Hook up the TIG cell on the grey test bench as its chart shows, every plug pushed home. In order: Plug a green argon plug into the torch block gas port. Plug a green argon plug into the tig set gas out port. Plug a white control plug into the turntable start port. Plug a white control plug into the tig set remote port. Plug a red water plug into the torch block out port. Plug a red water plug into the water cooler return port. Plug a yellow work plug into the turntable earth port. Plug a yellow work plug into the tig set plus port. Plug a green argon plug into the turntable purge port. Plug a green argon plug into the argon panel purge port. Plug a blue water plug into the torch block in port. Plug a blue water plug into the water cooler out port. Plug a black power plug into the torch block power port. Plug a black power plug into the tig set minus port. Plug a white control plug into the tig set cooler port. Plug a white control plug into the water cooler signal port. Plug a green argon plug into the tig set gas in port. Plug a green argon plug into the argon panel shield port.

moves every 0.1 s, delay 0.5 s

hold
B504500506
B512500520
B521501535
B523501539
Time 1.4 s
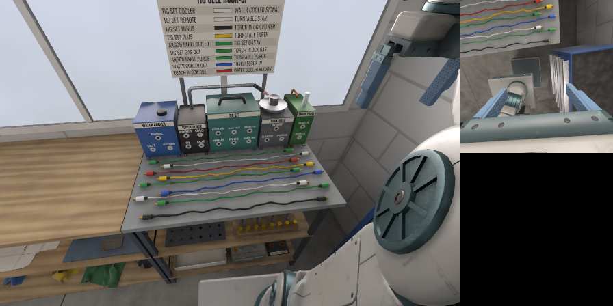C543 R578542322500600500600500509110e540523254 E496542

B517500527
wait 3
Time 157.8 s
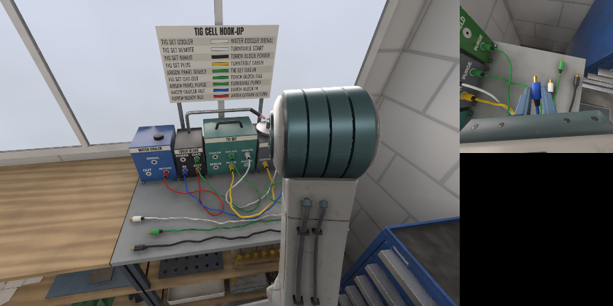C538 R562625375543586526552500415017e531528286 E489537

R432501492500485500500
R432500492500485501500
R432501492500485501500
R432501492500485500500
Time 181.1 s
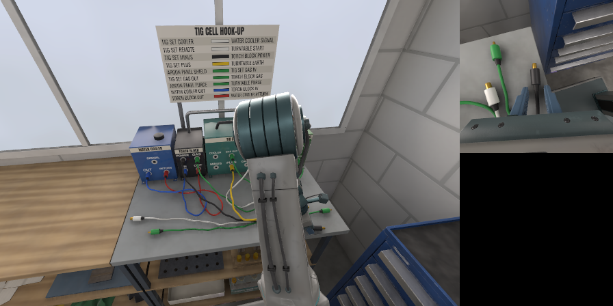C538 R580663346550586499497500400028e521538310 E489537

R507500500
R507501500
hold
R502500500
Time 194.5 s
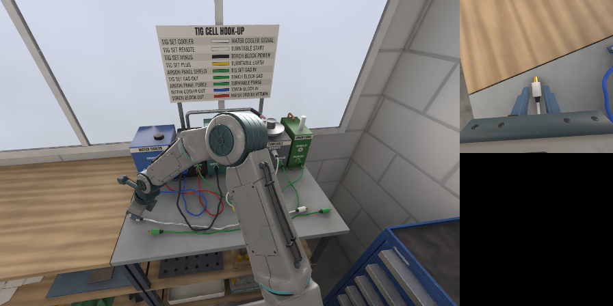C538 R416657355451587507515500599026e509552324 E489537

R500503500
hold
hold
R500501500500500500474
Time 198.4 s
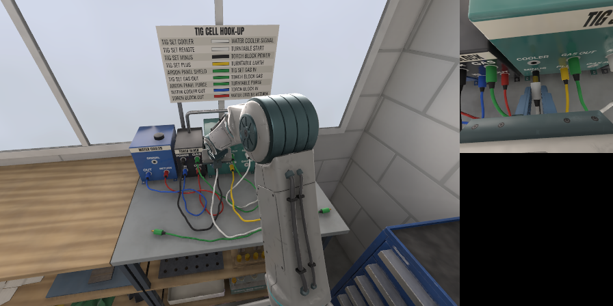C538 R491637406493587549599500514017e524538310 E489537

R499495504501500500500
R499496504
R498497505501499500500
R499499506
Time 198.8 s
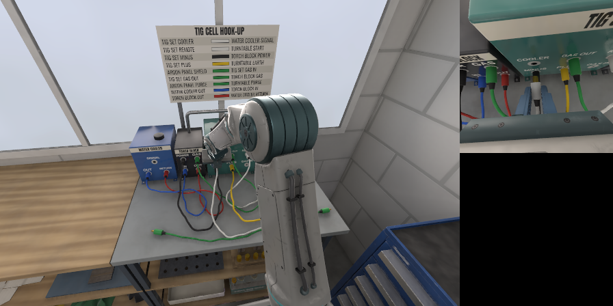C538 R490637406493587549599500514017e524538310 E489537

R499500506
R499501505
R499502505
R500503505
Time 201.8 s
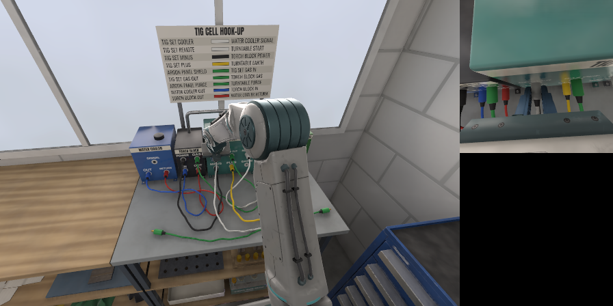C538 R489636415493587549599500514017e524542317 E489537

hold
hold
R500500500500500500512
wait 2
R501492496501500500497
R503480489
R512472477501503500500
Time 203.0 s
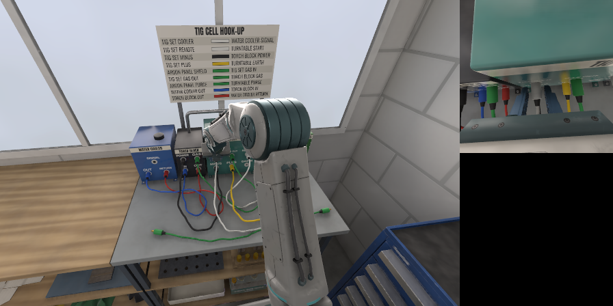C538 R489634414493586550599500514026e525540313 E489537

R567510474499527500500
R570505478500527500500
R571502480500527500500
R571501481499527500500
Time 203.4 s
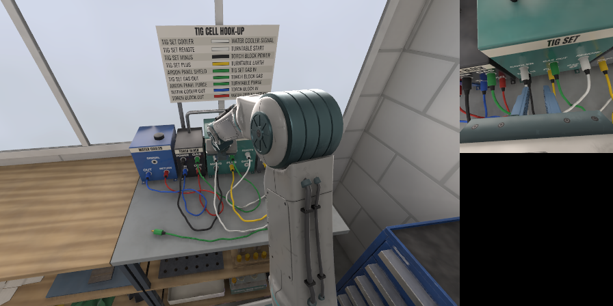C538 R502626401501586551600500499026e528532298 E489537

R571500481499527499500
R570500480499527499500
R569500479499527499500
R568505477500527500500
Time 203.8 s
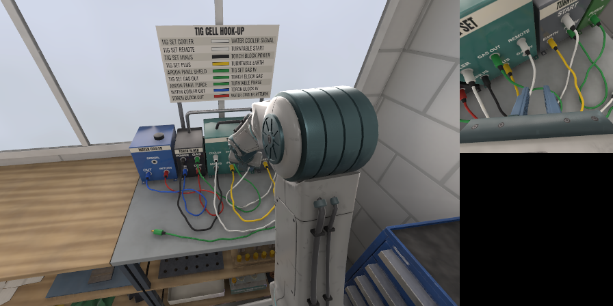C538 R531629390519586547592501461026e531529291 E489537

R565511476500526500500
R551525479499522499500
R532542486499517499500e502513535
R516547493500510499500
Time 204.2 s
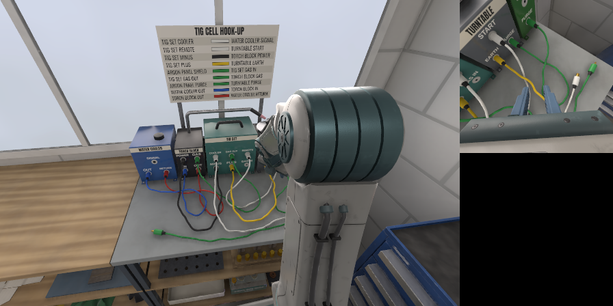C538 R565629381537587533566500425026e534529290 E489537

R506540497
R501525499
R499511499
hold
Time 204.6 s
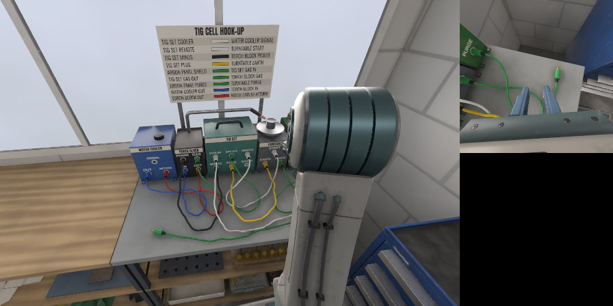C538 R586640373546587519539500408026e536532299 E489537

hold
R499501500
R494505496500498501500
R490510492500495501500
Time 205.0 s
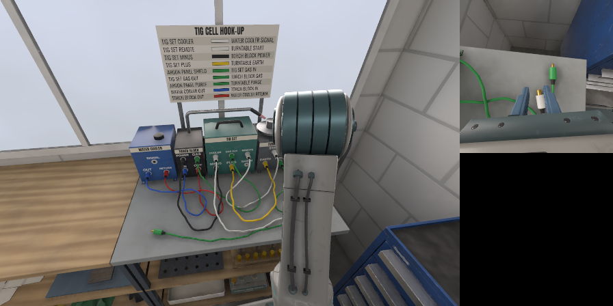C538 R588652372547586518536500407026e535536308 E489537

R488515491500494501500
R489519493500494501500
R494518496
R498515498
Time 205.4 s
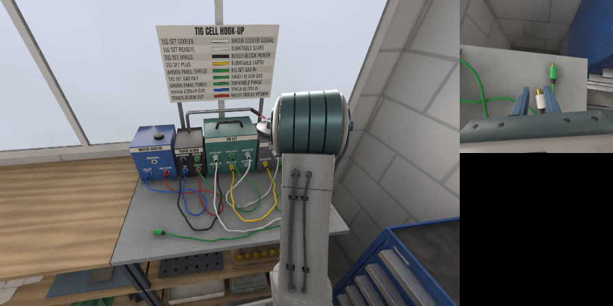C538 R587653371547587518537500407026e534536308 E489537

R500510499
R500505500
R500502500
hold
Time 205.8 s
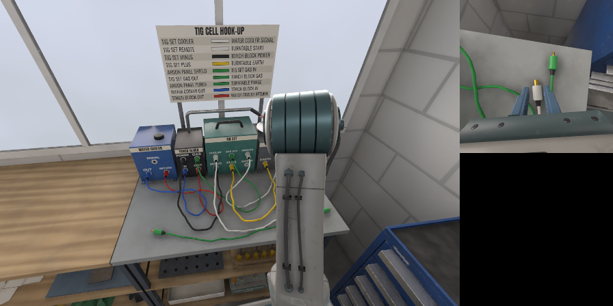C538 R583659368544587522544500410026e530538311 E489537

hold
R500500500500500500474
hold
hold
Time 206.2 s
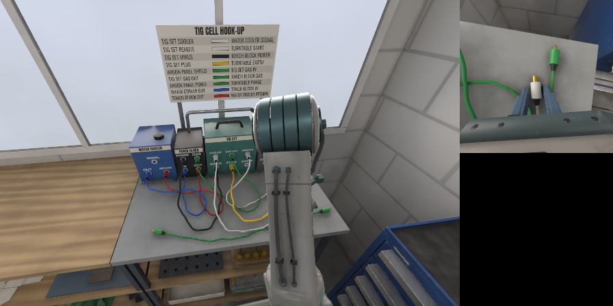C538 R583663368544587522544500410026e528540314 E489537

hold
hold
hold
hold
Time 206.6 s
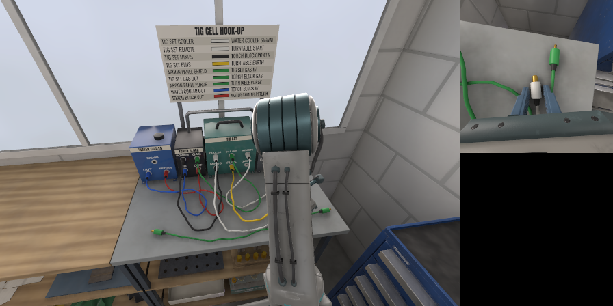C538 R583663368544587522544500410018e528540314 E489537

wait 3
R496486499
R491471498
R484456499500498500500
R477449504499496499500
R469447510499493500500
R461449513500489500500
R452456512500486500500
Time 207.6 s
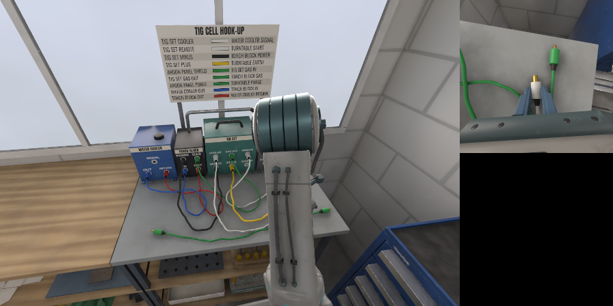C538 R582659368544587522544500410017e530536308 E489537

R444465508500485500500
R438477503500485500500
R434487499500485500500
R432495496500485501500
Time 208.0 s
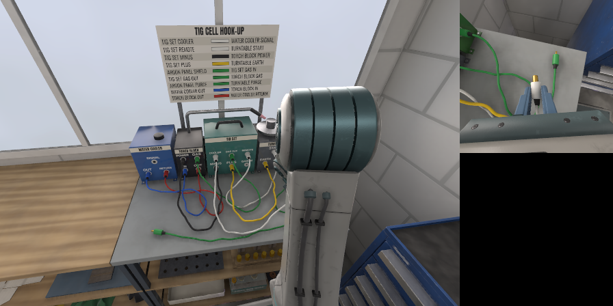C538 R571638370543587525551500414017e534528289 E489537

R432499493500485501500
R432501492500484500500
R431500492500484500500
R431500492500485501500
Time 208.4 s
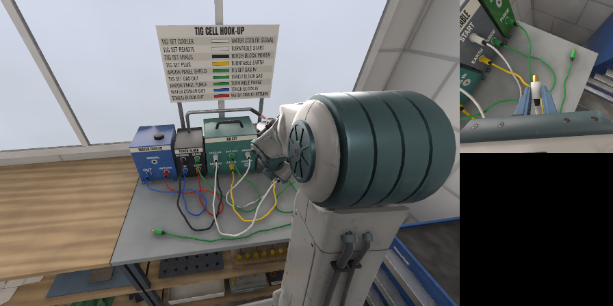C538 R543624372536587535570500429017e533526279 E489537

R431500492500485501500
R432500492500484501500
R432500492499484500500
R432500492500485500500
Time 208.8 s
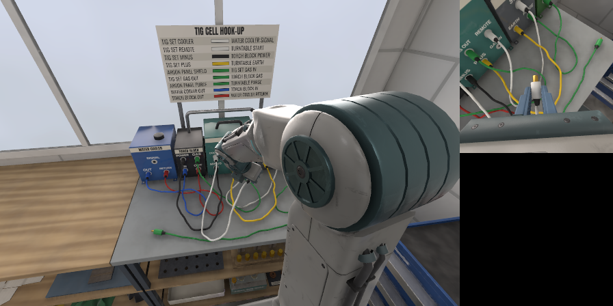C538 R517624369528586542583500445017e530526277 E489537

R431501493500485501500
R431502496500484501500
R432503502500484501500
R434507513500484501500
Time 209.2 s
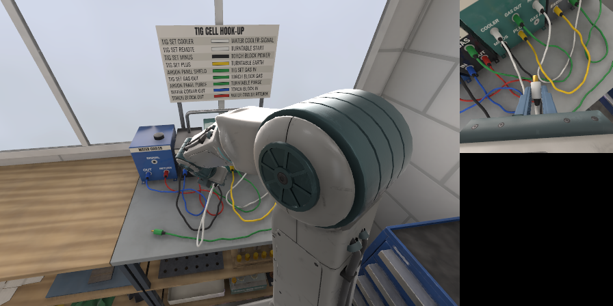C538 R488623365517587547594500465017e524527280 E489537

R439512525500485500500
R447516538500486500500
R456518547501487501500
R466518550501491501500
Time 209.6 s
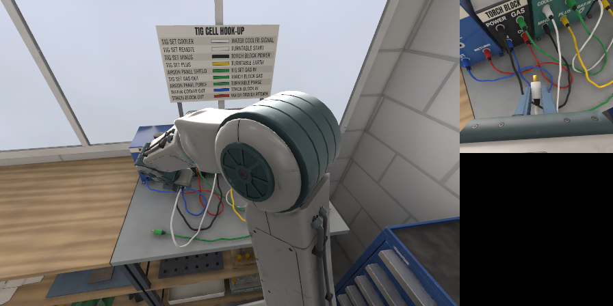C538 R459624363507587549599500487017e513531287 E489537

R474517549501495501500
R484514542
R492511533
R498505519
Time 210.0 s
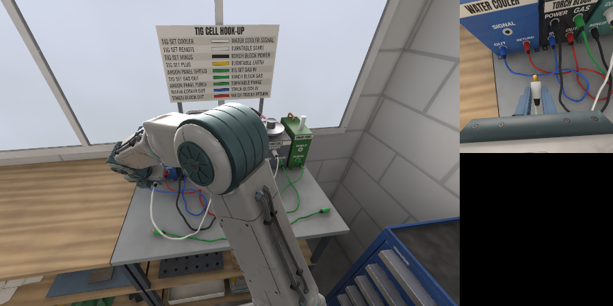C538 R432630377495587549599500510017e499542302 E489537

hold
hold
hold
hold
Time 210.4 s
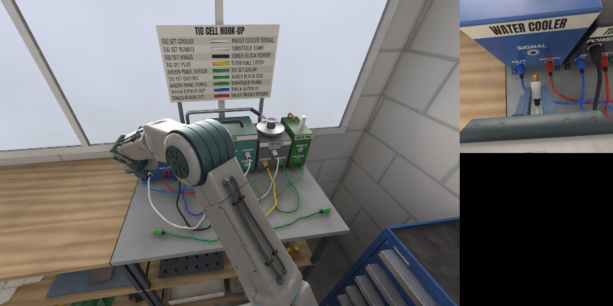C538 R423636394493587549599500514017e491554314 E489537

R500500500
hold
R500499501
R500498503
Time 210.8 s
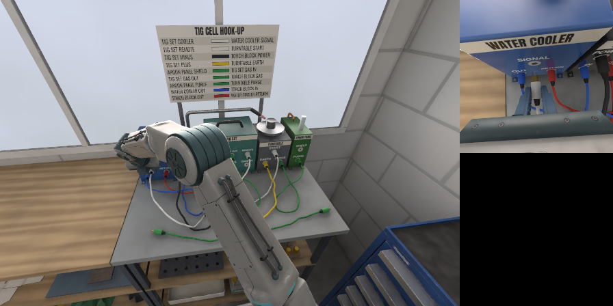C538 R423637396492587549599500514017e491554315 E489537

R500497505
R500496505
R500497505
R500498505
R499500506
R499500506
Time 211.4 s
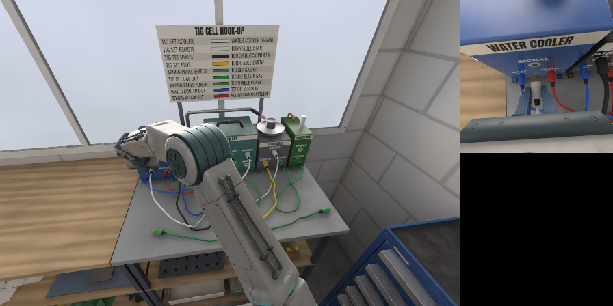C538 R423636397493587549599500514017e491555316 E489537

R499501506
R500502505
R499503505
R499502505
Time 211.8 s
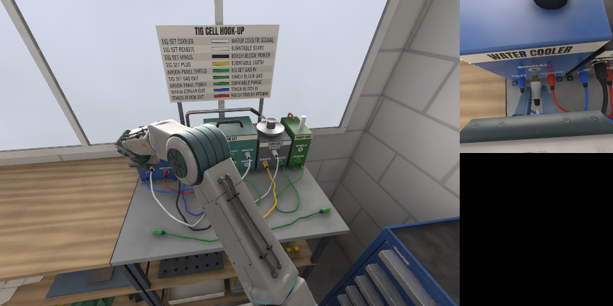C538 R423635399493587549599500514017e491556317 E489537

R500501506
R500500506
R499500507
R499500508
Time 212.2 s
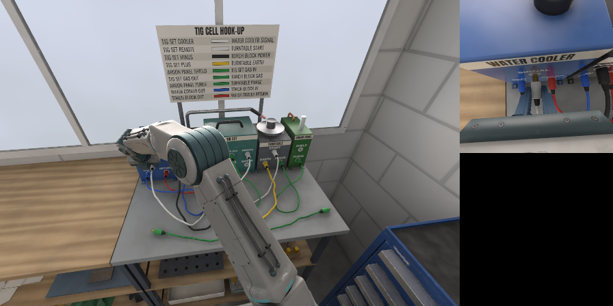C538 R422636401493587549599500514017e490558319 E489537

R499499508501499501500
R499499509
R498500510
R498500511
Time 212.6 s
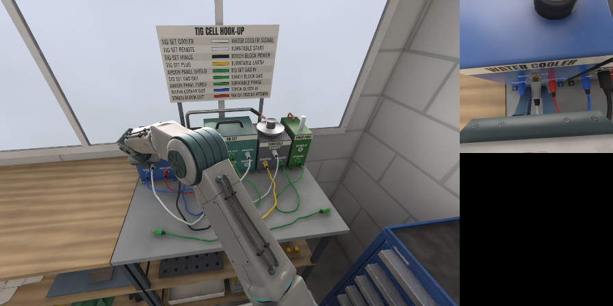C538 R422636403493587549599500514017e490559320 E489537

R498500512
R498500511
R498500511
R498501512
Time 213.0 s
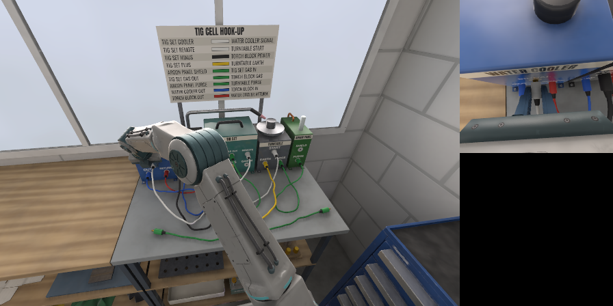C538 R422636405493587548599500515017e490560322 E489537

R499502502500500500500
R500501502502500501500
hold
R500501503501500500500
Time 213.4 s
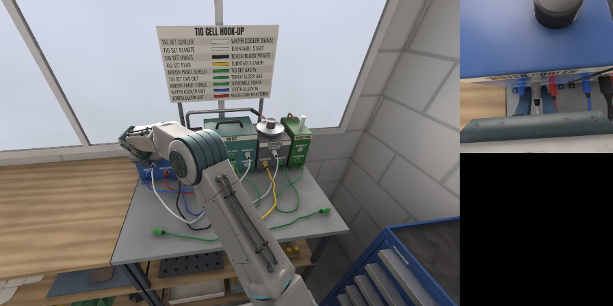C538 R422636406493588548599500515017e489561323 E489537

hold
hold
R500500501500500500500
hold
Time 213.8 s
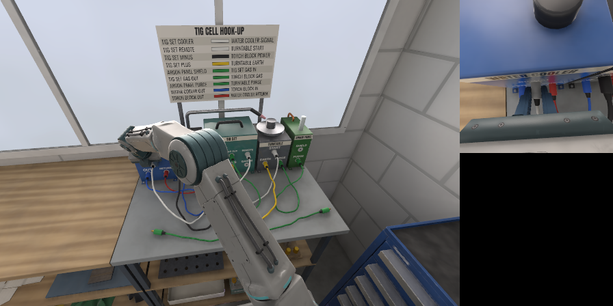C538 R422636405492587549599501515017e490560322 E489537

hold
hold
R500500500
hold
hold
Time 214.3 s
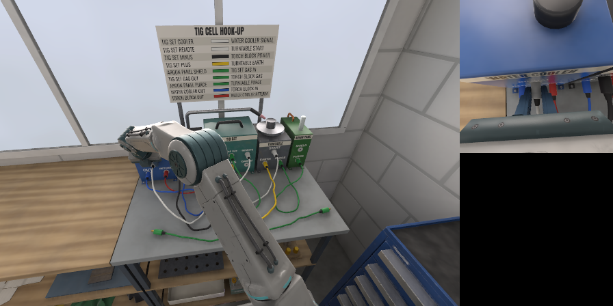C538 R422636405492587548599501515017e490560321 E489537

hold
hold
R500500500500500500512
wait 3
R501493497501500500497
R503482490502500500500
R510474480
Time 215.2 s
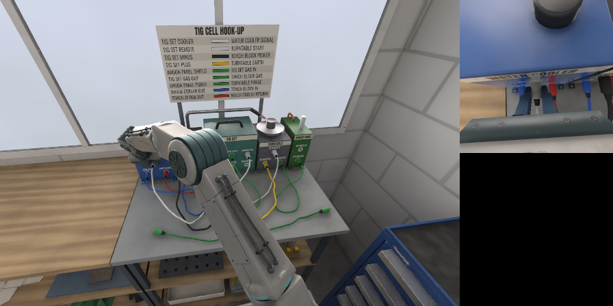C538 R422636405492587548599501515029e490560321 E489537

R522472469500502500500
R536482465500506500500
R549499467500510500500
R558511474499513500500
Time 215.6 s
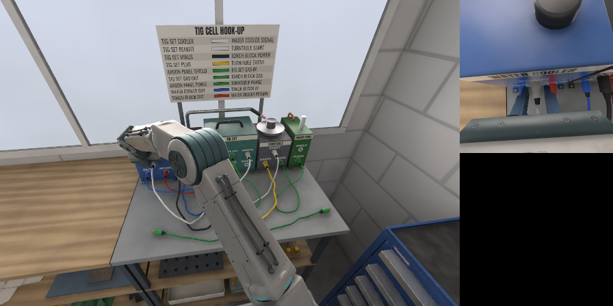C538 R423631402492586550599500515026e491558319 E489537

R565511481499515500500
R568506487499516500500
R569503491499516499500
R568502494499516499500
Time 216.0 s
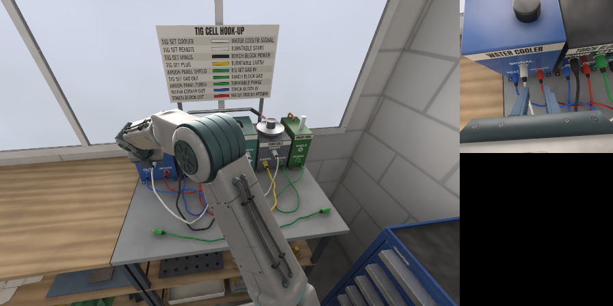C538 R440627388497586551600501505026e500543307 E489537

R568501495500517499500
R569500495500517500500
R569499495499516500500
R569499495499516499500
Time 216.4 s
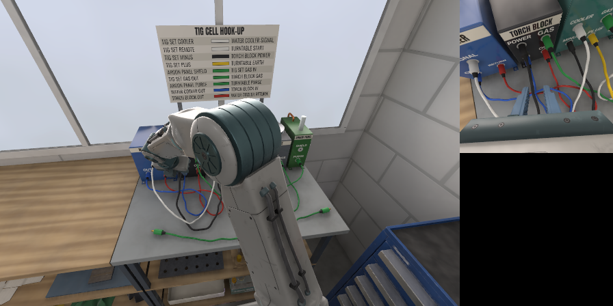C538 R468629383508586550598501482026e510535297 E489537

R568500495500516499500
R568500495500516500500
R568500495500516500500
R568500495500516499500
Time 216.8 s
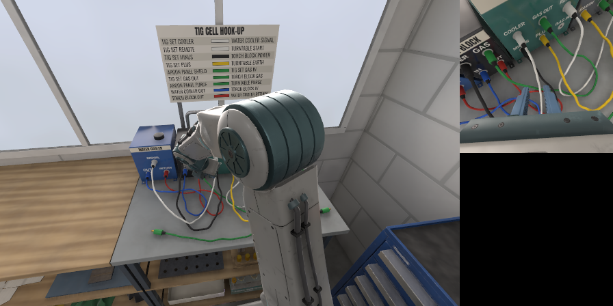C538 R494630382518587547592501462026e519531291 E489537

R568500494499516499500
R568500494499516500500
R568500494500516500500
R567500494500516499500
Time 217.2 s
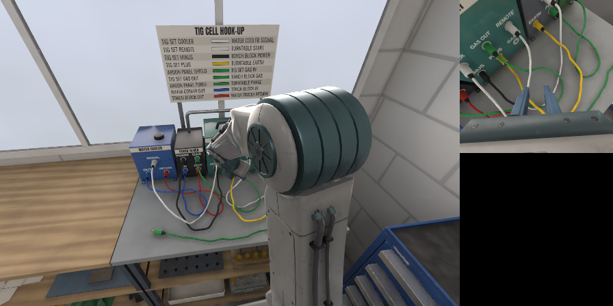C538 R523630380528587541581501441026e527529287 E489537

R567500493500516499500
R568502491500516500500
R567505488500516500500
R563512486500515499500
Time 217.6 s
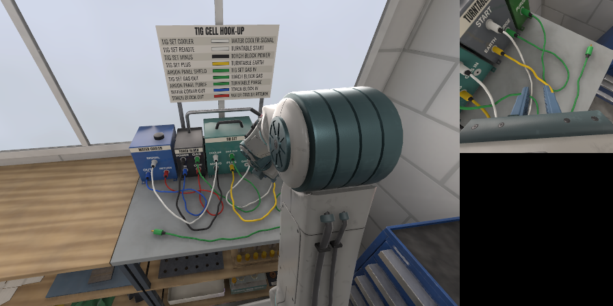C538 R552630378537587533565501424026e532528287 E489537

R557522482500514499500
R544534483500511500500
R527545488500507500500
R512546494e501517536
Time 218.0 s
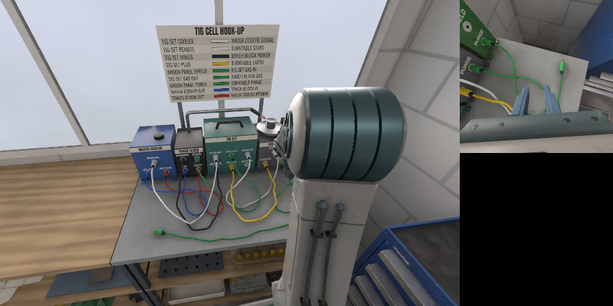C538 R584631373544587521543500410026e536529292 E489537

R503539498500501499500e499516531
R501525499e497511521
R499511500e497506510
Re499501502
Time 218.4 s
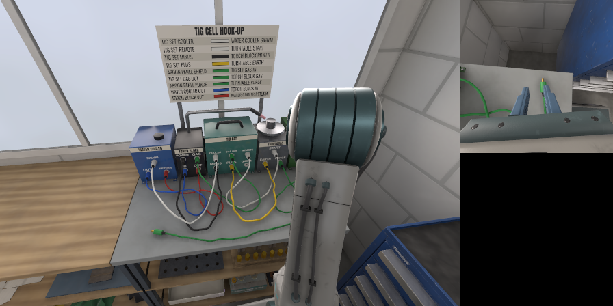C538 R599645368547587515530500405026e538534304 E489537

R500500499
hold
R501503498
R503507495500499500500
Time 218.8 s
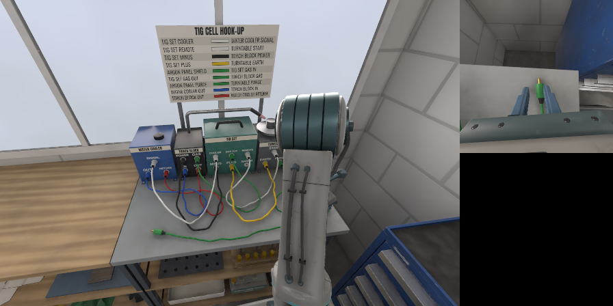C538 R600656367548587515529500404026e538539313 E489537

R503511494
R501513497
R500512499
R500509500
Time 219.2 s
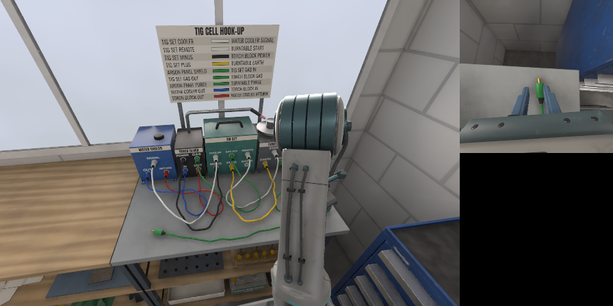C538 R601657367548587515529500404026e538539314 E489537

R500504500
R500502500
hold
hold
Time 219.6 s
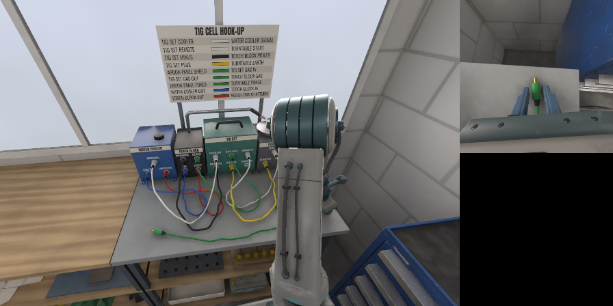C538 R601662366548587515530500405026e536542318 E489537

R500500500500500500474
hold
hold
hold
hold
